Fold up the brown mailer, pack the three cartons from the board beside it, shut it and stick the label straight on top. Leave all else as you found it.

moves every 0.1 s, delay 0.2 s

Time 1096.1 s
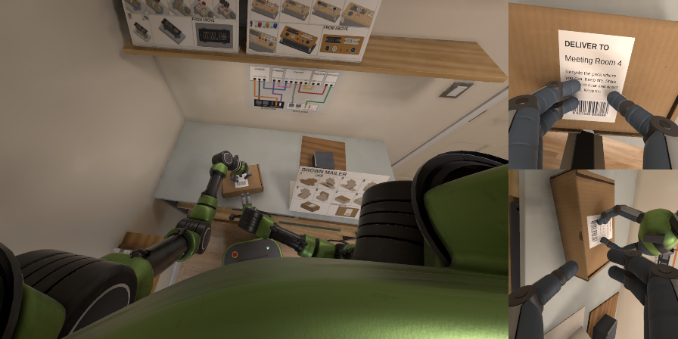C562 R487701314485559579489420558034t500474646i512524646m488525647e572650245 L479720353500600500599500516032t500525645i512477646m488476646e446648267

L459474485500504505500t500499500
L450477482500505506500
L444479481499506507500t500499500
L443480481499506507500
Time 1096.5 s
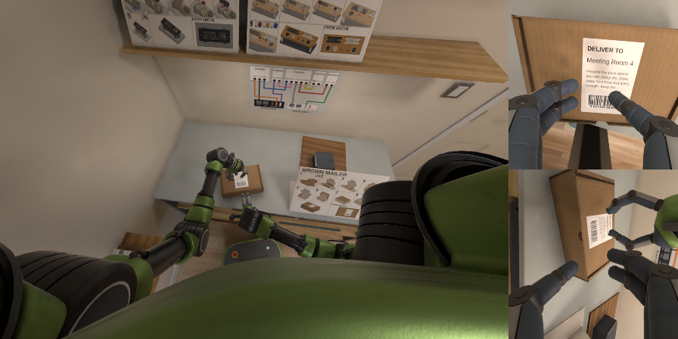C562 R487701313485560579489420558034t500474646i512524646m488525647e572650244 L469712350496600500599504513035t500527646i512475647m488475646e443649261

L443480481499506507500
L443481481499506507500
L443480481499507507500
L445482481498506507500
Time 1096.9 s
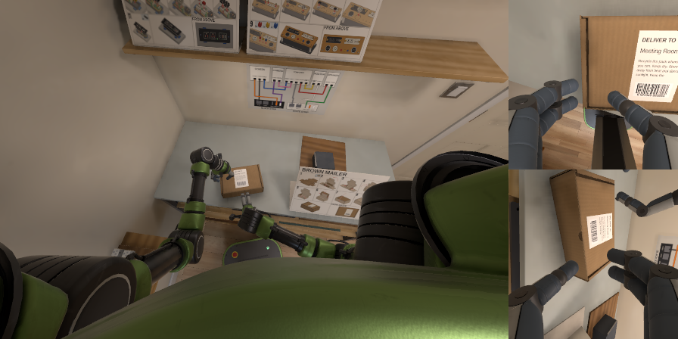C562 R487701314485560579489420558034t500474646i512524646m488525647e572650244 L450705345489599501599511506034t500526646i512475647m488475646e440651256

L461486486499505505500
R500500499 L479493492
L493497497
L498499499499500501500
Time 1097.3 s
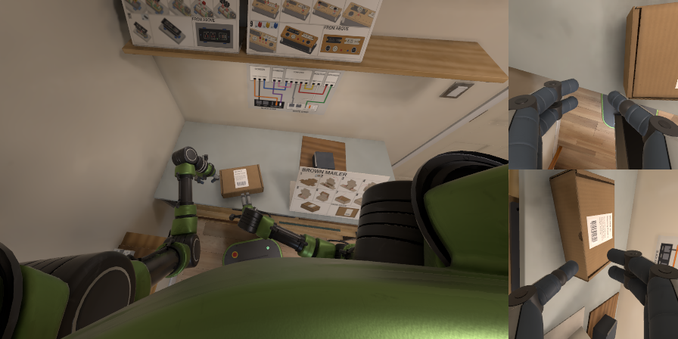C562 R487701314485559579489420558034t500474646i512524646m488525647e572650245 L434700339483599501599517500034t500526646i512475647m488475646e438651254

hold
hold
hold
hold
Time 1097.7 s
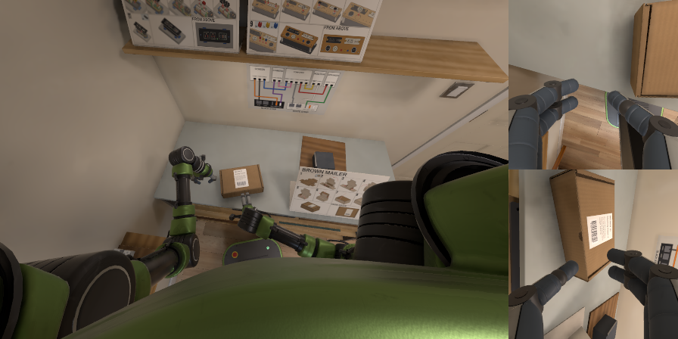C562 R487701314485560579489420558034t500474646i512524646m488525647e572650244 L433700339482598500598518499034t500526646i512475647m488475646e438651254

R500499497
hold
R501499497
hold
hold
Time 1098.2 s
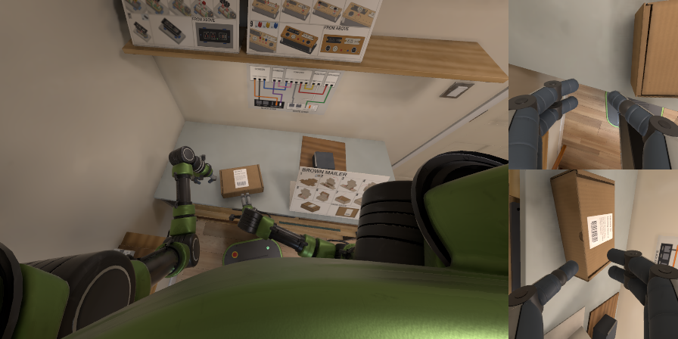C562 R487701313485560579489420558034t500474646i512524646m488525647e572650245 L433700339482598500598518499034t500526646i512475647m488475646e438651254

hold
hold
hold
hold
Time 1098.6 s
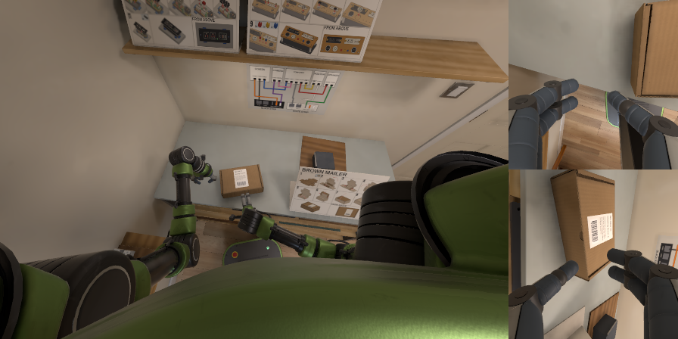C562 R487701313485560579489420558034t500474646i512524646m488525647e573650245 L433700339482598500598518499034t500526646i512475647m488475646e438651254

hold
hold
hold
hold
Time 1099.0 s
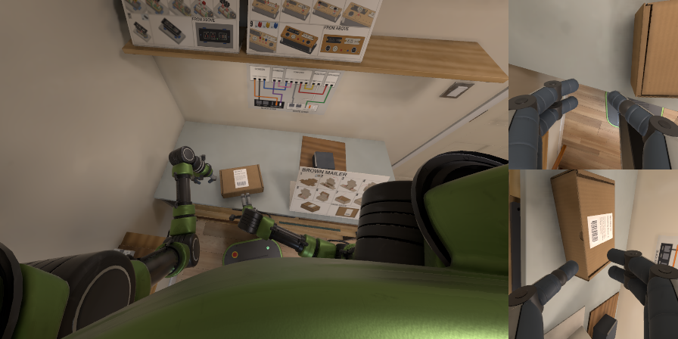C562 R487701313485560579489420558034t500474646i512524646m488525647e573650245 L433700339482598500598518499034t500526646i512475647m488475646e438651254

done
